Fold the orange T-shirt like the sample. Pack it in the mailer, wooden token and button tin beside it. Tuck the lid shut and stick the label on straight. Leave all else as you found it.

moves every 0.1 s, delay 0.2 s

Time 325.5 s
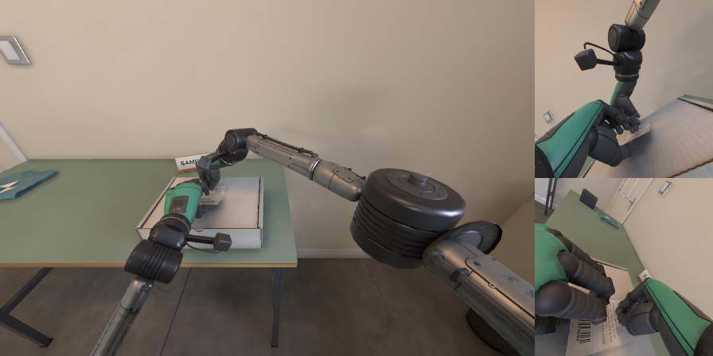C534 R455586368488599508416486552000t514544623i521551626m504549625r488551622l473553609e541542293 L457582348498567574506574433022t515472624i521435625m504435625r488435622l473432610e426608228 E500522

L500500494
L500500493
L499500493e496499495
L500501493e496499495
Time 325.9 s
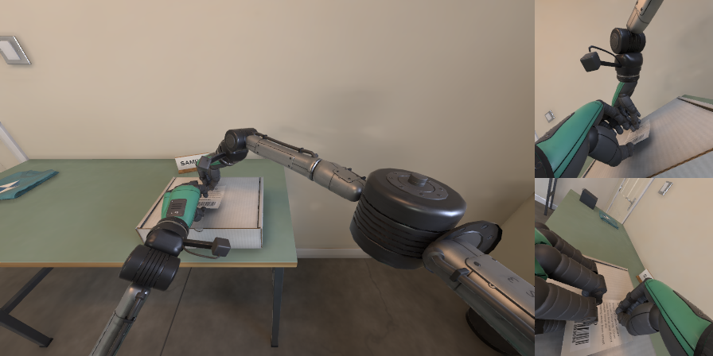C534 R455586368488599508416486552000t514544623i521551626m504549625r488551622l473553609e541542293 L457582345498567574506574433022t515472624i521435625m504435625r488435622l473432610e425608226 E500522

L500501494
L500500494
L500500495
L500500497
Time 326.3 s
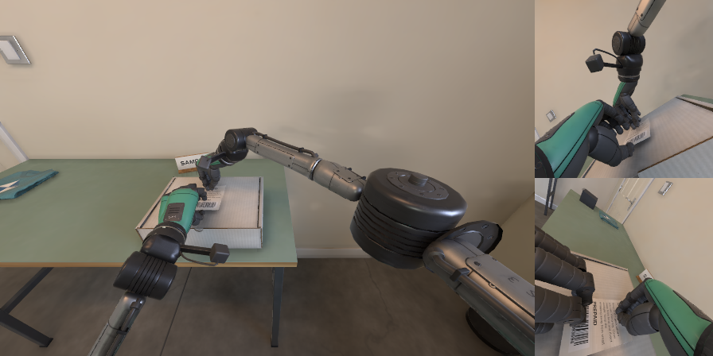C534 R455586368488599508416486552000t514544623i521551626m504549625r488551622l473553609e541542293 L457582342498567574506574433022t515472624i521435625m504435625r488435622l473432610e424608223 E500522

hold
hold
hold
L497492496
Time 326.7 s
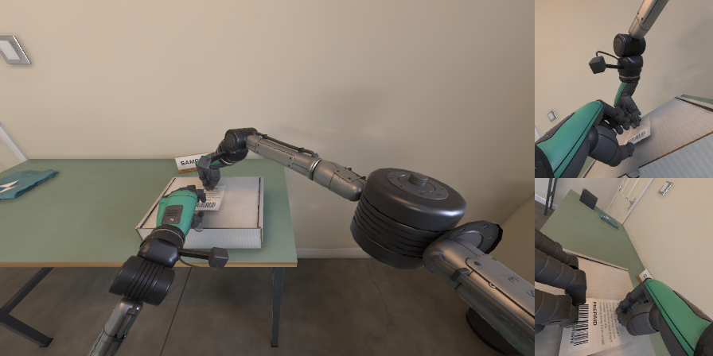C534 R455586368488599508416486552000t514544623i521551626m504549625r488551622l473553609e541542293 L457582341498567574506574433022t515472624i521435625m504435625r488435622l473432610e424608222 E500522

L493483492
L489480491
L485482492
L479485493500501501500
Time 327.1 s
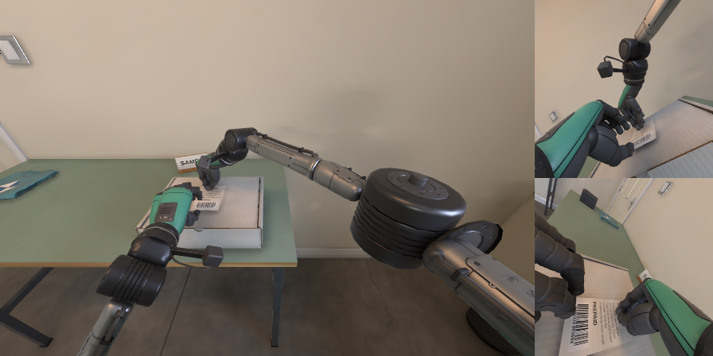C534 R455586368488599508416486552000t514544623i521551626m504549625r488551622l473553609e541542293 L454576338498567574506574433022t515472624i521435625m504435625r488435622l473432610e421607222 E500522

R500503500 L472487494500502502500
R500500500 L465488494
R500496499 L462489495500502501500
R500492496 L461489496500502501500
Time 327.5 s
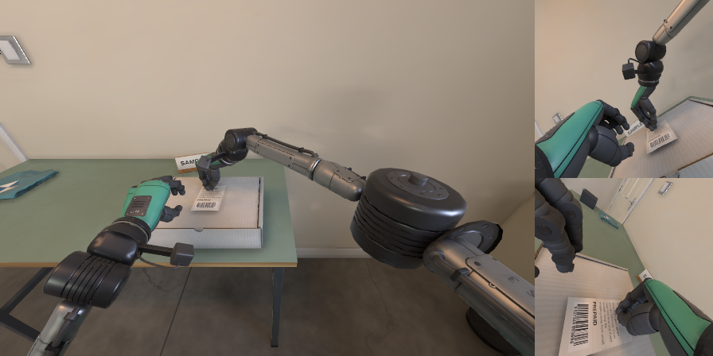C534 R456586367488599508416486552000t514544623i521551626m504549625r488551622l473553609e541542292 L442570335499567574503574433022t515472624i521435625m504435625r488435622l473432610e411603220 E500522

R501490491 L462490498500502501500
R501492486e517491503 L463491499
R501496482 L464492500
R501501481 L465493500
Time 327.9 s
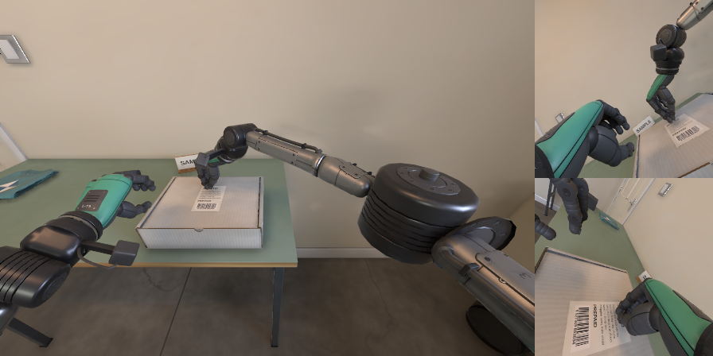C534 R456583364488599508416486552000t514544623i521551626m504549625r488551622l473553609e546540293 L429566334500567574500574433022t515472624i521435625m504435625r488435622l473432610e399595214 E500522

R501505483 L466494501e484482488
R500507489 L467495501e485483490
R500507495t502507498i499493498m500498499 L469495501e488485491
R500508498t501500500i500497499m500500499 L472497502e490487493
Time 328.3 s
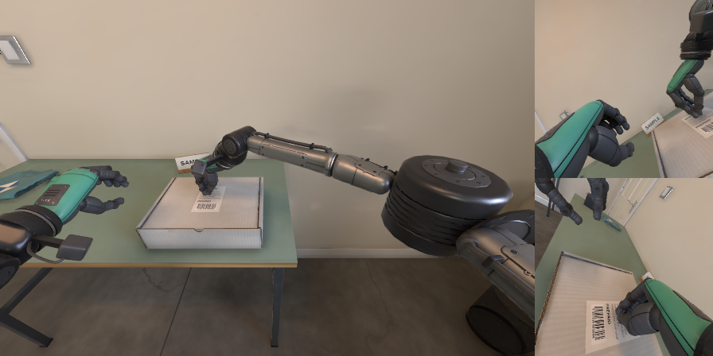C534 R456585358488599508416486552000t514544623i521551626m504549625r488551622l473553609e552539294 L415564334500567574500574433022t515472624i521435625m504435625r488435622l473432610e392587209 E500522

R500505500t501500500m500500499 L477496503e491488495
R500505500i500498499 L486499501e495494497
R500504500t501503499i499497499m500499500 Le499499499
R500505500t501508497i499494498m500497499 Lt501500500
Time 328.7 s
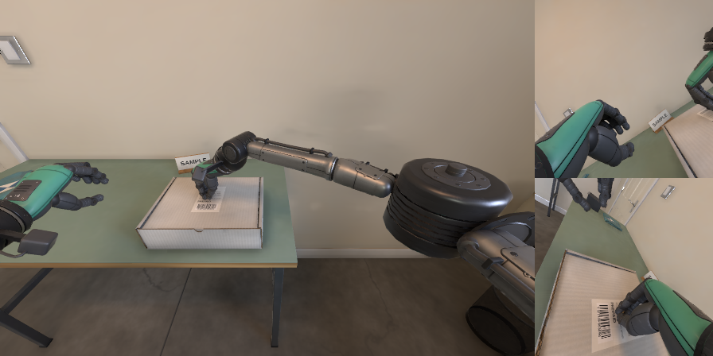C534 R456587358488599508416486552000t514543623i522551626m504550625r488551622l473553609e552540294 L405562335500567574500574433022t514472624i521435625m504435625r488435622l473432610e389582207 E500522

Rt502511496i499492497m500496499 L500500501
Rt502510496
R500504501
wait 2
R500500500t502510496
R500496499
R500493496i498492497
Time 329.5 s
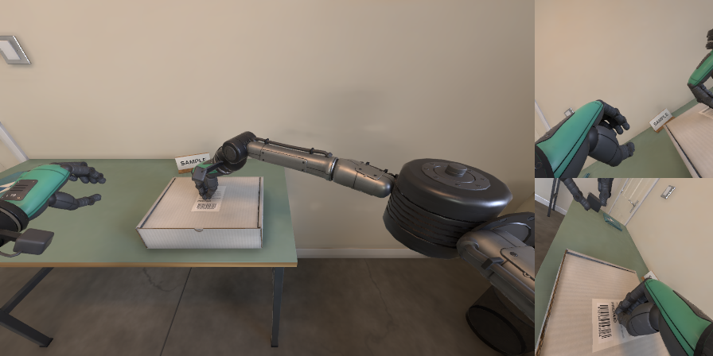C534 R456587357488599508416486552000t514544623i522551626m504549625r488551622l473553609e552540294 L405562335500567574500574433022t515472624i521435625m504435625r488435622l473432610e389583207 E500522

R501491492
R501493486
R500495482
R500500483
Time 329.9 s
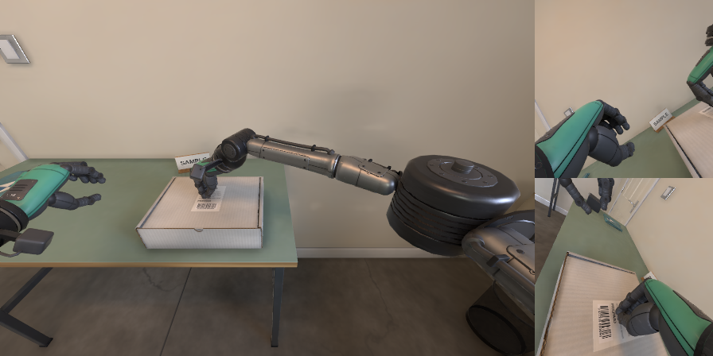C534 R456584355488599508416486552000t514544623i521551626m503549625r488551622l473553609e555538294 L405562335500567574500574433022t515472624i521435625m504435625r488435622l473432610e389582207 E500522

R500504485
R500507490
R500507495t502502499i500496498m501500499e502499500
R500507498t501499500i501498499m501500500
